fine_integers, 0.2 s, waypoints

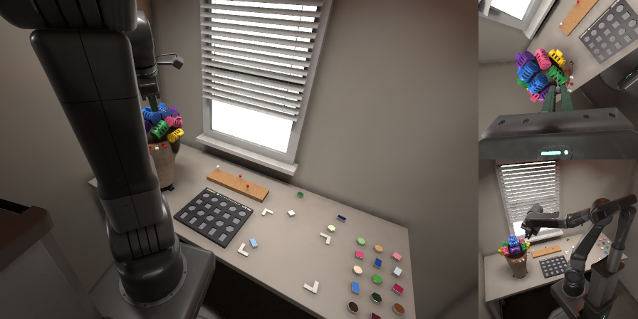R 378 151 404, 36 15 -92, -73 -56 -38, 10. Base. Camera -204 -259 672, 81 18 -56, 26 -96 6
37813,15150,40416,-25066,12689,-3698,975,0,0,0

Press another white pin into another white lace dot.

34739,19720,40328,-26307,10861,-4055,0,0,3,1
